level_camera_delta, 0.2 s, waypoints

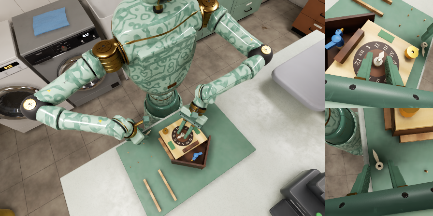R -141 750 264, 27 94 20, 61 -1 -79, 36. L 44 716 249, -45 71 -54, -77 0 63, 26. Base. Camera 808, -6 88 47, 100 7 0

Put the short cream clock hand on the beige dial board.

R501511501501500499500 L500491499500500500505 B500500500
